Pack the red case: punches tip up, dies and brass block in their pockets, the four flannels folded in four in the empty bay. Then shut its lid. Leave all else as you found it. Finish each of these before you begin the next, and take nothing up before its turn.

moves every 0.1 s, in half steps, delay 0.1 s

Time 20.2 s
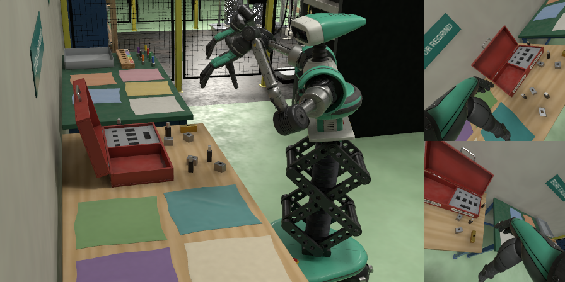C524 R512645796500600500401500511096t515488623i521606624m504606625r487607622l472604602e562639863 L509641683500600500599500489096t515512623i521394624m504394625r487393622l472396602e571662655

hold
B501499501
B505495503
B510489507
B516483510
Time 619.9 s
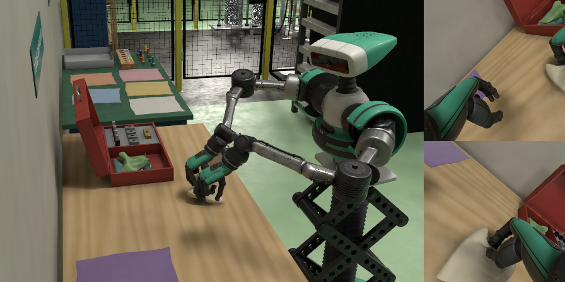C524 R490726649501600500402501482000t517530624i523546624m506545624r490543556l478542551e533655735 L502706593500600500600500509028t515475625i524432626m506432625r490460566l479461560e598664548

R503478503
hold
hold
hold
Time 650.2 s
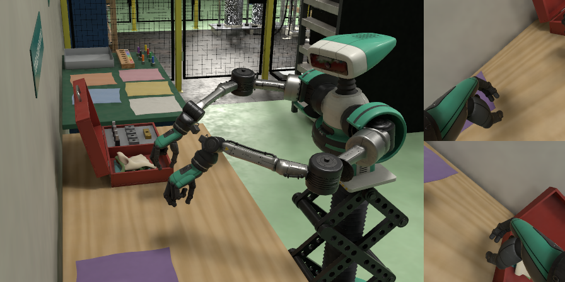C524 R462707649499600500404499473028t515525625i524568626m506568625r490540566l479539559e532652728 L479707588500600500598500521028t515475625i524432626m506432625r490460566l479461560e581665561

B500509500
B501519500
B501530500
B502539500
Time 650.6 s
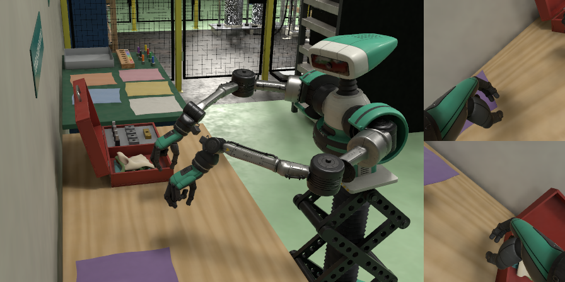C524 R462707646499600499404499473028t515525625i524568626m506568625r490540566l479539559e533652725 L479706585500600499598500521028t515475625i524432626m506432625r490460566l479461560e582665557

B502548500
B502555500
R500500498500500498500 B502561500
B502565499
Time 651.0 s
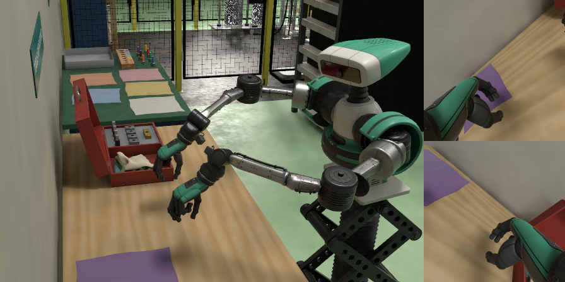C524 R467707625499600500404499473028t515525625i524568626m506568625r490540566l479539559e537652707 L484707564500600500598500521028t515475625i524432626m506432625r490460566l479461560e586665539

B503567499
B503568500
B503567500
B502564500
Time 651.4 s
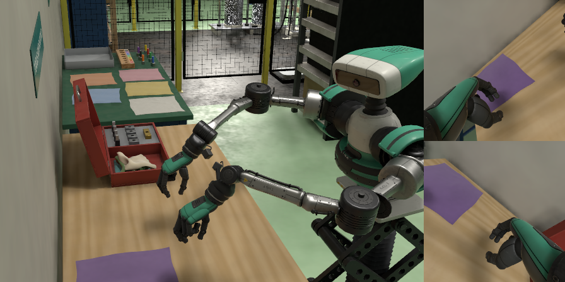C524 R474707598500600500404500473028t515525625i524568626m506568625r490540566l479539559e543652681 L490707537500600500598500521028t515475625i524432626m506432625r490460566l479461560e592665513

B502559500
B502553500
B501545500
B501536500
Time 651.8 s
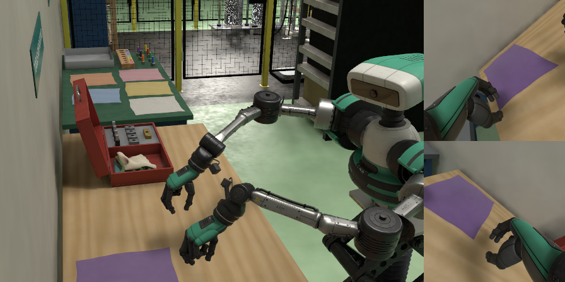C524 R478707577500600500404500473028t515525625i524568626m506568625r490540566l479539559e549652657 L495707516500600500598500521028t515475625i524432626m506432625r490460566l479461560e598665490

B501526500
R501498506 B501516500
hold
hold
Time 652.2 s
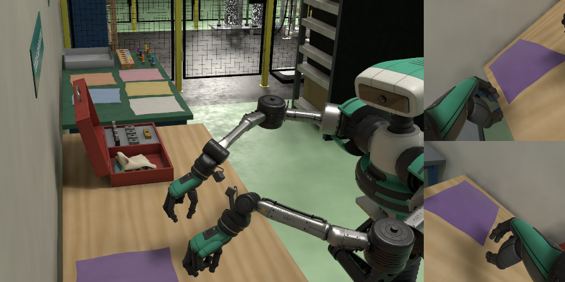C524 R481707566500600500404500473028t515525625i524568626m506568625r490540566l479539559e551652646 L498707505500600500598500521028t515475625i524432626m506432625r490460566l479461560e601665478

hold
hold
hold
R491512496 L492514498500498500500
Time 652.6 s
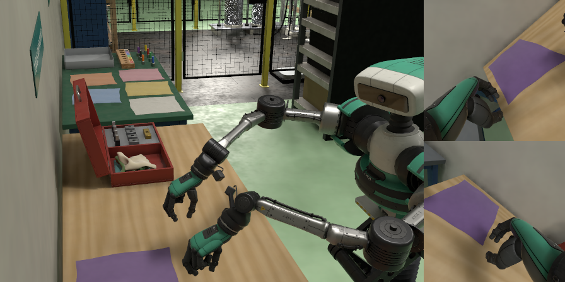C524 R481706567500600500404500473028t515525625i524568626m506568625r490540566l479539559e551652646 L498707506500600500598500521028t515475625i524432626m506432625r490460566l479461560e601665478

R481528496500502500500 L482528500500496500500
R467550492500504500500 L469548501500494500500
R459560489500504500500 L463558500500490500500
R460560487 L463560500500490502500
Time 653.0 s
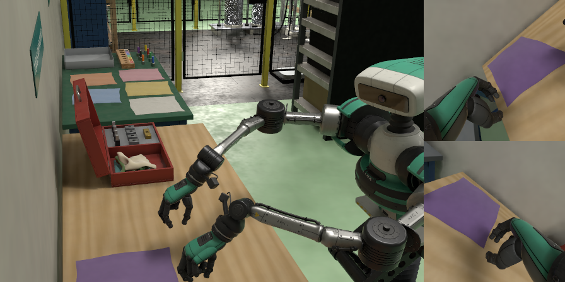C524 R476713565500600500403500475028t515525625i524568626m506568625r490540566l479539559e551654642 L494713505501600500597499524028t515475625i524432626m506432625r490460566l479461560e598667481

R466550488502502500500 L469550499500492502500
R475538492 L478536499500494502500
R483526494500502502500 L484524498
R490512498 L492512500
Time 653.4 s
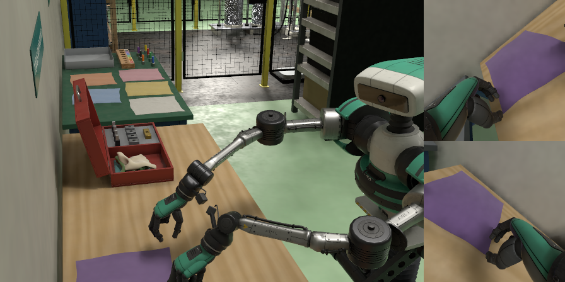C524 R470723563501600501403501476028t515525625i524568626m506568625r490540566l479539559e551661632 L488723505500600500596500529028t515475625i524432626m506432625r490460566l479461560e594671488

L498504502
hold
hold
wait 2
R498508502 L498506500500498500500
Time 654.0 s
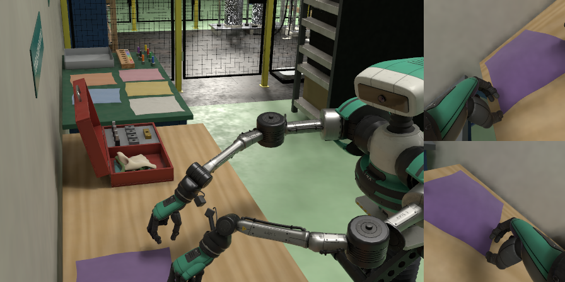C524 R469724563500600500403500477028t515525625i524568626m506568625r490540566l479539559e551662631 L487724505500600500596500530028t515475625i524432626m506432625r490460566l479461560e593672490

R496516501500502500500 L494514501500496500500
R496528501 L487526501500494500500
R494534499 L485532503500494500500
R496536499 L489532502
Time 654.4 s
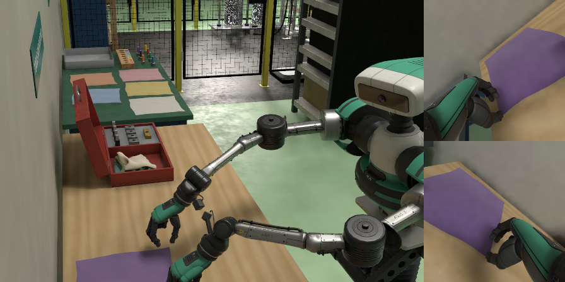C524 R468728563500600500403500477028t515525625i524568626m506568625r490540566l479539559e551663629 L485728505500600500595500532028t515475625i524432626m506432625r490460566l479461560e592673492

R498528500 L496528501
R500520500 L500522500
R502514498 L500514502
R500506500 L500506500
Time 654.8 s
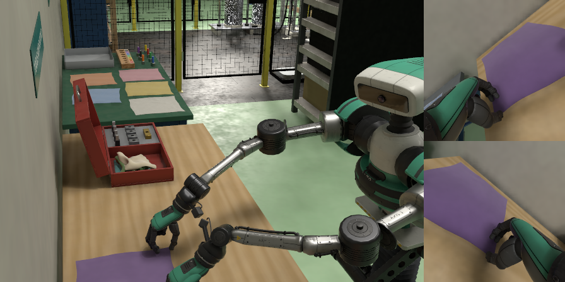C524 R468733563500600500403500477028t515525625i524568626m506568625r490540566l479539559e552667627 L484733505500600500594500533028t515475625i524432626m506432625r490460566l479461560e590675495

hold
R500500500
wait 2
L500500500
R500502500i500500499 L500502500
R500504500 L500504500
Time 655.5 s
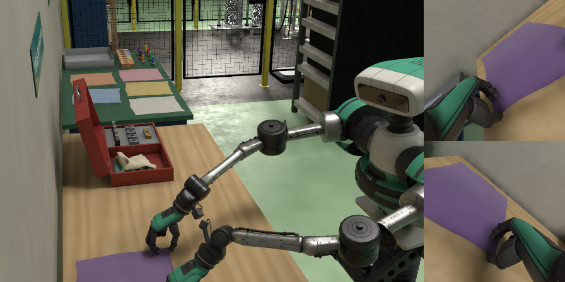C524 R468734563500600500403500477028t515525625i524568626m506568625r490540566l479539559e552667627 L484734505500600500594500533028t515475625i524432626m506432625r490460566l479461560e590675496

R502504500 L500504500
R502504500 L500504500
L500506500
hold
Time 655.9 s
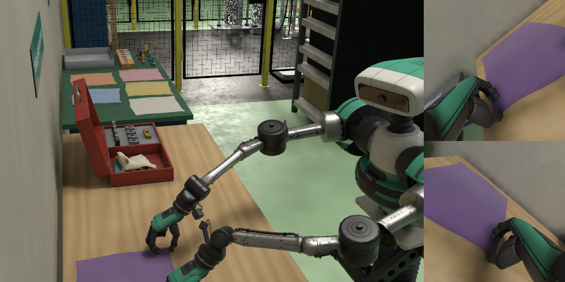C524 R468734563500600500403500477028t515526624i524568625m506568625r490540566l479539559e552667627 L484734505500600500594500533028t515475625i524432626m506432625r490460566l479461560e590676496

Lm501500500
hold
Rm500501501
Rt500499500
Rt500503500i500499501m500498501 Lt500496500i500503500m500502501
Rt500505500i500497501m500495500 Lt500494500i500505500m499505500
R500506502i500496500m500495500 Li500505500
Rt500505500i500494500m500494500 Lt500494500i500505500m500505500
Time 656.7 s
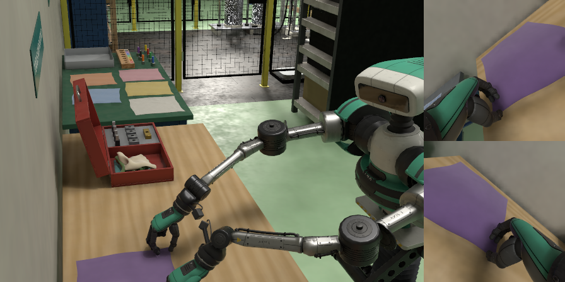C524 R468734563499600500403499477022t515529625i524567626m506565625r490540566l479539559e552667627 L484734505500600500594500533022t515472625i524435626m506435625r490460566l479461560e590676496

Rt500504500i500494500m500495500 L502504500t500494500i500505500m500505500
Rt500505500i500495500m500495500 Lt500494499i500506500m500505500
R500506500t500505500i500494500m500495500 Lt500493499i500506500m500505500
Rt500505500i500494500m500495500 Lt500494500i500506500m500505500
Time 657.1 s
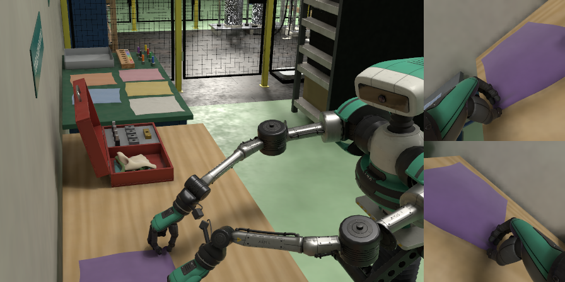C524 R468734563499600500403499477013t515533625i524561626m506560625r490540566l479539559e552667627 L484734506500600500594500533012t515467625i524440626m506440625r490460566l479461560e590676496

Rt500506500i500494500m500495500 L500506500t500496500i500506500m500505500
Rt500506500i500493500m500494500 Lt500496500i500506500m500505500
Rt500507499i500493499m500494499 Lt500495500i500507499m500505500
Rt499508499i500493498m500494499 Lt500494500i500507498m500505500
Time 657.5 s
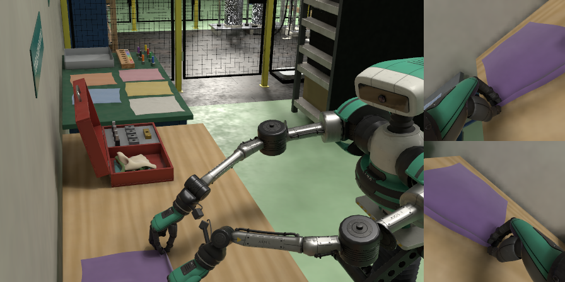C524 R468734563500600500403499477001t516538625i524554626m507554626r490540566l479539559e552667627 L484734505499600500594501533001t515462625i524447626m506446626r490460566l479461560e590676496

Rt499508499i500494498m500494499 Lt500495499m500506499
R500504500t499503499i499498499m500495500 Li498504499m500502499
Rt500514495i497493498m499494497r500500499l500500499 Lt501483494i496509497m499506496r500500498l500500499
R500506502t502526489i495487495m498489494r500500497l500500497 L500506498t503472488i495514494m498511493r500500497l500500497
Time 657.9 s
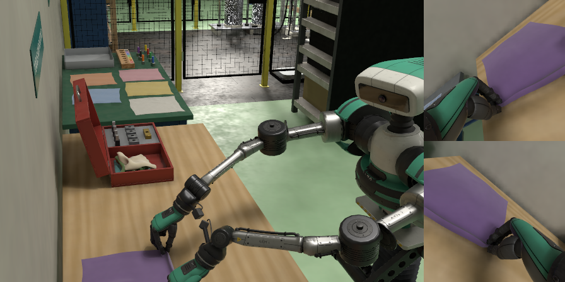C524 R468734562500600500403500477000t516539626i525552626m507550626r490540566l479539559e552667626 L484734506500600500594500533000t515463626i525449626m507449626r490460566l479461560e590676496

R500506502t504536482i494482492m498486490 Lt504464483i494517492m498515491
Rt504535483m498486491r500500497 Lr500500497l501500497
Rr500500497l501501498 Li492515493r500500497l501499497
Rl501501498
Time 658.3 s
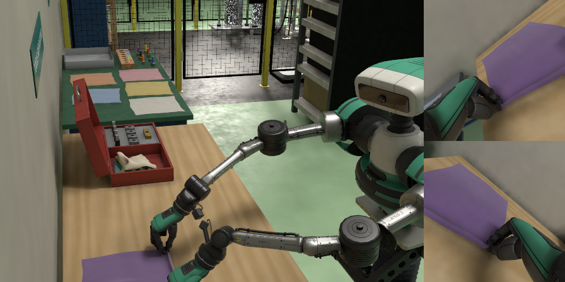C524 R468734562500600500403500477000t515540625i526551626m506549625r490540562l479539557e552667627 L484734506500600500594500533000t517460625i526451625m506453623r490460563l479461556e590676496

R500506502r500500497l501501498 Lr500500497l500500498
Rr500500497l500500498 Lr500500497l500500498
Rl500500498 Li493517492l500500498
Rr500501498l500500498 Lr500499497l500499498
Rr500501498l500501498 L500506498
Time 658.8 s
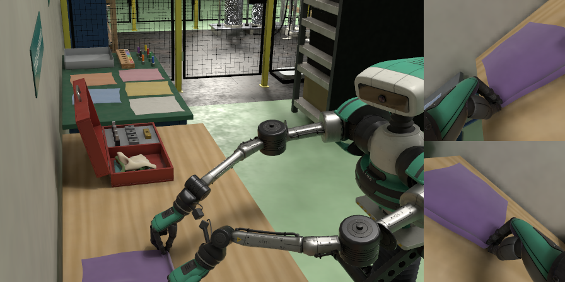C524 R468734562500600500403500477000t515540625i526551626m507550625r490540558l479540553e552667627 L484734506500600500594500533000t516459625i525450626m506453623r490460559l479460553e590676496

Ll500499499
Rr499501499 Lr499499499l500499499
Rl500501499
Rr500502499 Lr500498499
Ll500499500
Lr500498499
hold
R502496502 L501496496
R503478503 L503480497
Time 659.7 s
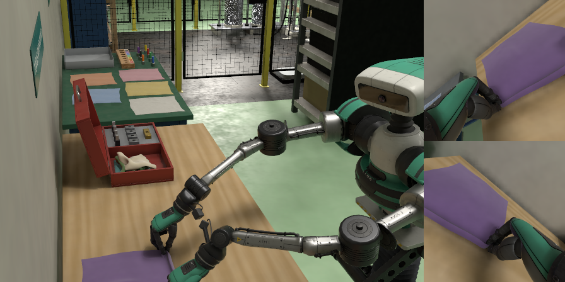C524 R468734562500600500403500477000t515540625i526550626m507550625r490543556l478542551e552667627 L484734506500600500594500533000t516459625i524450626m506453623r490457556l478458551e590676496

R515454506 L515456499500502498500
R533430510500498500500 L533432508500504500500
R549422517m498487492 L551420512500504500500
R561422522500498500500 L560422516498504500500
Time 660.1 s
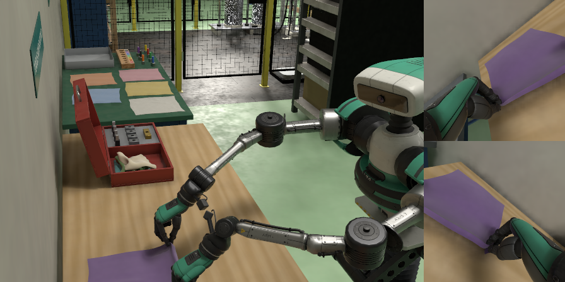C524 R472725563500600500403500476000t515541625i526550626m507549625r490543556l478542551e551662633 L488725507500600500595500532000t516459625i524449626m506453623r490457556l478458551e593674491

R565428523500498500500 L562428518500504498500
R564430525 L562432518500504498500e533472454
R565430523500498498500 L563432519
R565428523500496498500 L565430519500504498500
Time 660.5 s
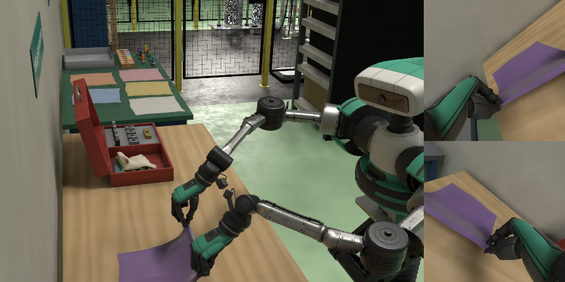C524 R485711568499600500403499475000t515541625i526550626m506548624r490543556l478542551e551654647 L500711511500600500596500529000t516459625i524449626m506453623r490457556l478458551e600669480

R566430523 L567430519
R566432523 L567432519
R568434524 L567434519498502498500
R568436524 L569436520
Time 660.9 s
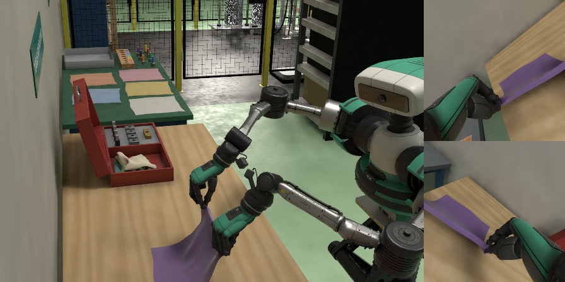C524 R498697572499600500403499474000t515541625i526550626m506548624r490543556l478542551e555647658 L513697515499600500596500528000t516459625i524449626m506453623r490457556l478458551e606665474

R570438524 L571438520e523472479
R572438525 L571438520
R574438525 L573438521
R572438525 L573438521
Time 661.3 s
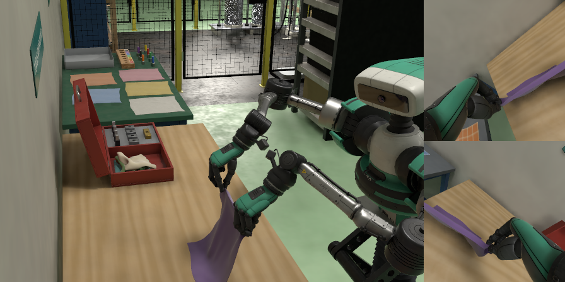C524 R513685577499600500403499474000t515541625i526550626m506548624r490543556l478542551e559642666 L527685520500600500596500527000t516459625i524450626m506453623r490457556l478458551e610660469

R571438522e522474528 L571438520
R571438522e524470528 L572438518
R567442521 L566442517
R557446519 L556446515
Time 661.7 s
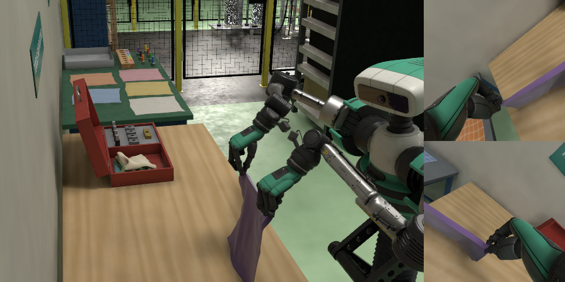C524 R527673581499600500403499474000t515541625i526550626m506548624r490543556l478542551e563637672 L541673524500600500596500527000t516459625i524449626m506453623r490457556l478458551e614656467

R544458514 L543458510
R530466511 L531466507
R519478506 L520480502
L510490500
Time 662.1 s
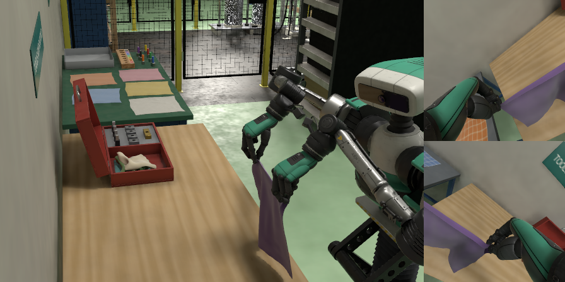C524 R535665584500600500403500474000t515541625i526550626m506548624r490543556l478542551e566634675 L549665526500600500596500527000t516459625i524449626m506453623r490457556l478458551e615652467

hold
hold
hold
hold
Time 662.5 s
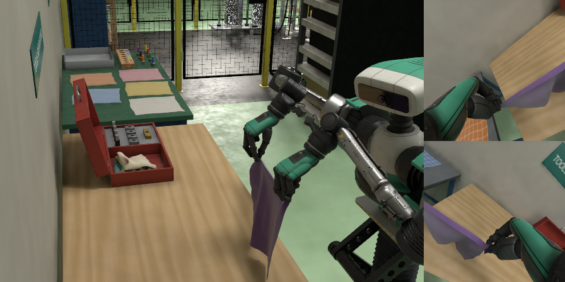C524 R536664584500600500403500474000t515541625i526550626m506548624r490543556l478542551e566633675 L550664527500600500596500527000t516459625i524449626m506453623r490457556l478458551e615651467

hold
hold
hold
hold
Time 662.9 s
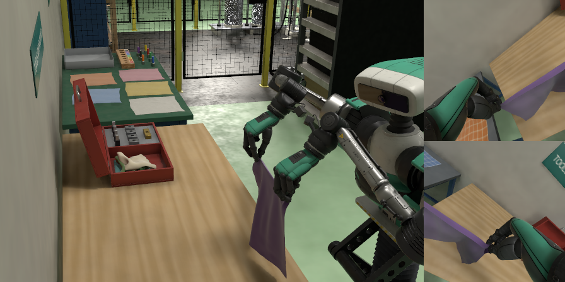C524 R536664584500600500403500474000t515541625i526550626m506548624r490543556l478542551e566633675 L550664527500600500596500527000t516459625i524449626m506453623r490457556l478458551e615651467

hold
hold
hold
hold
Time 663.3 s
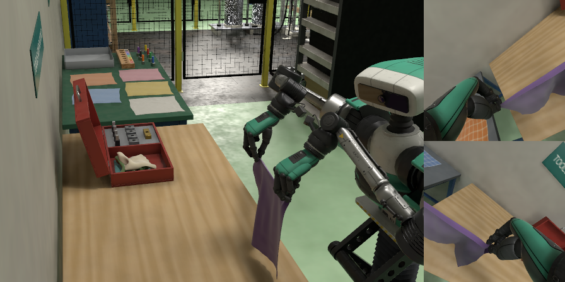C524 R536664584500600500403500474000t515541625i526550626m506548624r490543556l478542551e566633675 L550664527500600500596500527000t516459625i524449626m506453623r490457556l478458551e615651467

hold
hold
hold
hold
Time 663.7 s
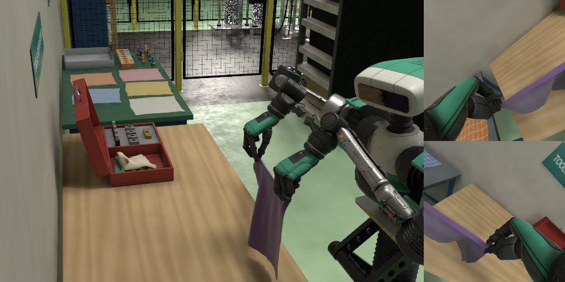C524 R536664584500600500403500474000t515541625i526550626m506548624r490543556l478542551e566633675 L550664527500600500596500527000t516459625i524449626m506453623r490457556l478458551e615651467

B500499500
B500493500
B499484500
L499498504 B499474500
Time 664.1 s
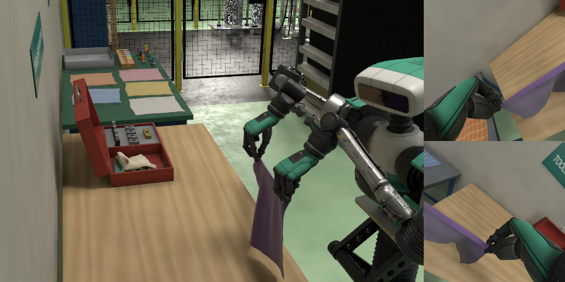C524 R536664584500600501403500474000t515541625i526550626m506548624r490543556l478542551e566633676 L550664527500600500596500527000t516459625i524449626m506453623r490457556l478458551e614651468

B498466500
B498458500
B498452501
B498446501
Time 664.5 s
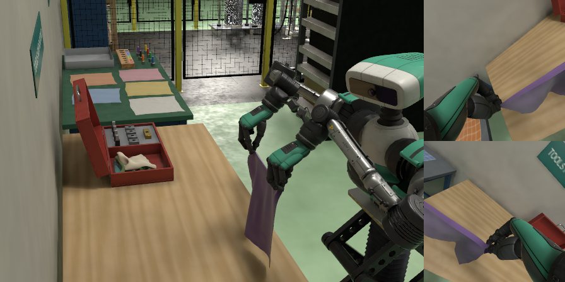C524 R533664599500600501403500474000t515541625i526550626m506548624r490543556l478542551e563633688 L547664542500600500596500527000t516459625i524449626m506453623r490457556l478458551e612651480

B498442500
B497438500
B497437500
B497437501
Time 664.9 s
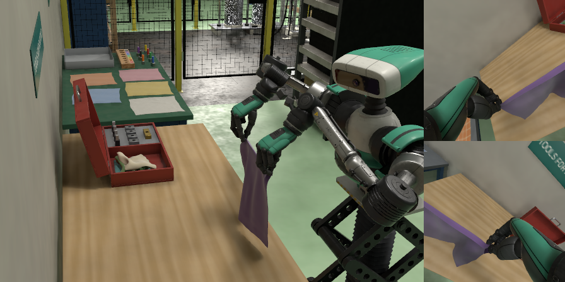C524 R527664623500600500404500474000t515541625i526550626m506548624r490543556l478542551e558633711 L541664565500600500596500527000t516459625i524449626m506453623r490457556l478458551e606651503

B498439501
B498442501
B498447500
B498453500
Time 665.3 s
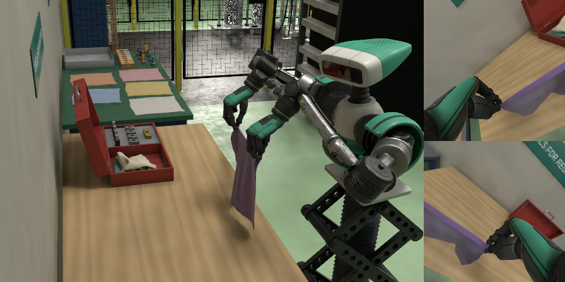C524 R521664646500600500404500473000t515541625i526550626m506548624r490543556l478542551e552633735 L536664589500600500596500527000t516459625i524449626m506453623r490457556l478458551e601651527

B498459500
B498467500
B499476500
B499486500
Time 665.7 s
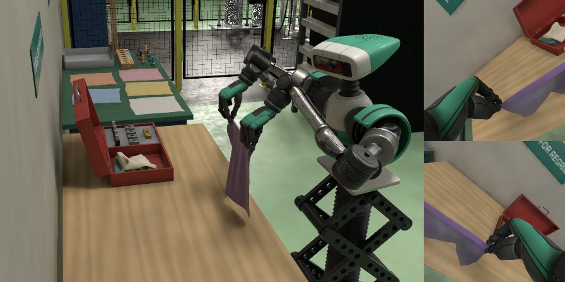C524 R518664661500600500404500473000t515541625i526550626m506548624r490543556l478542551e548633751 L533664604500600500596500527000t516459625i524449626m506453623r490457556l478458551e597651543

hold
hold
hold
hold
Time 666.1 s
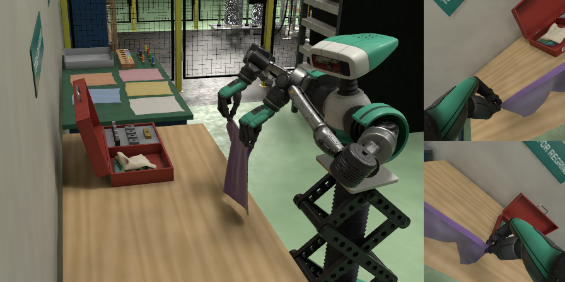C524 R518664663500600500404500473000t515541625i526550626m506548624r490543556l478542551e548633755 L532664606500600500596500527000t516459625i524449626m506453623r490457556l478458551e597651547

hold
hold
R500498502
hold
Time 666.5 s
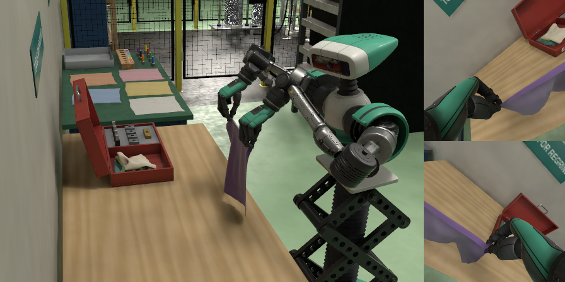C524 R518664664500600500404500473000t515541625i526550626m506548624r490543556l478542551e548633755 L532664607500600500596500527000t516459625i524449626m506453623r490457556l478458551e597651547

hold
hold
R500500502 L500500502
hold
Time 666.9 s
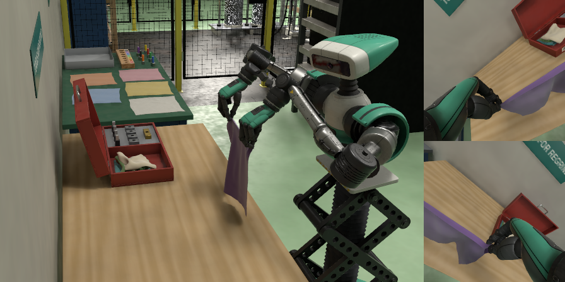C524 R518664664500600500404500473000t515541625i526550626m506548624r490543556l478542551e548633755 L532664606500600500596500527000t516459625i524449626m506453623r490457556l478458551e597651547

hold
R500498500
R500502500 L500502498
R497510497 L497510497
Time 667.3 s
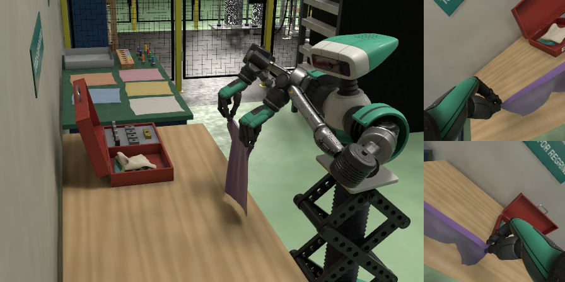C524 R518664663500600500404500474000t515541625i526550626m506548624r490543556l478542551e548633755 L532664607500600500596500527000t516459625i524449626m506453623r490457556l478458551e596651547

R493522494 L492520498500502500500
R485534493 L482532496
R477540493 L477542495
R471542493 L473544492
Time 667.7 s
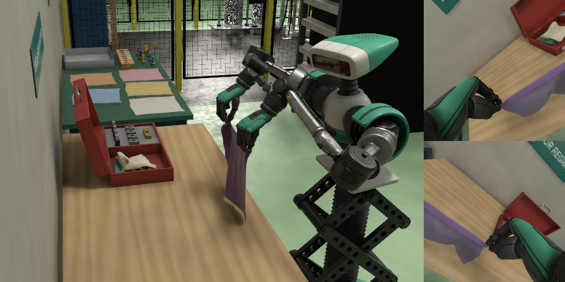C524 R516669662500600501404500474000t515544624i526550626m505545623r490543556l478542551e547635754 L529669606501600500596499527000t516459625i524449626m506453623r490457556l478458551e597653547

R469542493 L471542491
R469542491 L469540491
R469540491 L469540493
R467538492 L467540492
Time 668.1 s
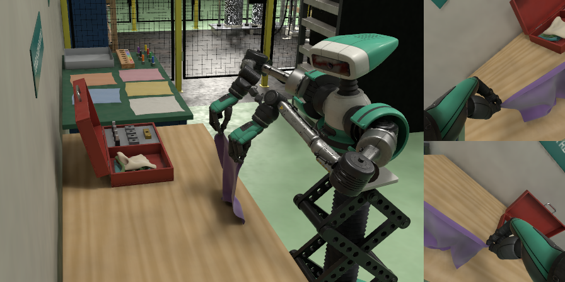C524 R509678661500600501404501474000t515544624i526550626m505545623r490543556l478542551e545638753 L523678604501600500596499527000t516459625i524449626m506453623r490457556l478458551e597657547

R465538492 L465538490
R465538492 L463536490
R463536490 L463534490
R463534490 L463534490
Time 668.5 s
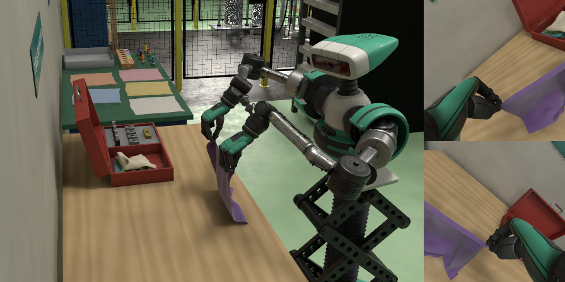C524 R502686659501600501404501474000t515544624i526550626m505545623r490543556l478542551e542642751 L516686602501600500596499527000t516459625i524449626m506453623r490457556l478458551e595661548

R463534490 L463534490e493508505
R461532491e491510486 L461532489
R459532491e491504484 L459530489
R459530491e491506484 L459530491
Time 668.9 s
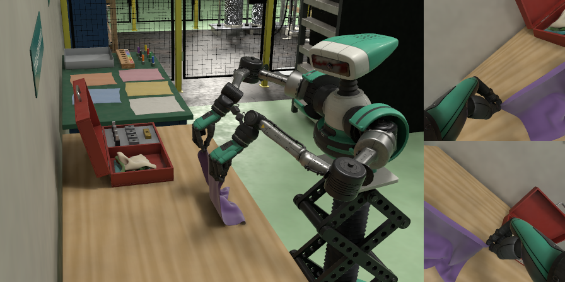C524 R494693656501600500404501473000t515544624i526550626m505545623r490543556l478542551e540645747 L508693600501600500596499527000t516459625i524449626m506453623r490457556l478458551e593663549

R461530489 L461532489
R459530489 L459530489
R458530488 L459530489502500502500
R457528490 L458528488
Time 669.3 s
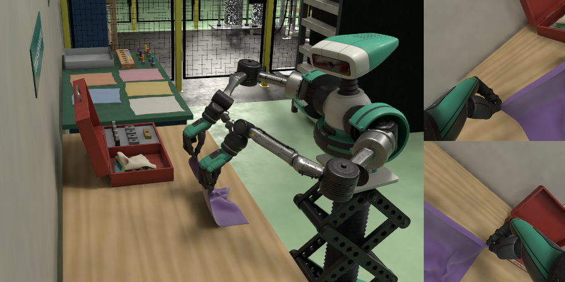C524 R487698654501600501404501474000t515544624i526550626m505545623r490543556l478542551e538646743 L501698598501600500596499527000t516459625i524449626m506453623r490457556l478458551e590665552

R457526490 L458526488
R458526488 L458524488
R458524488 L458524488
R456524488 L456524488
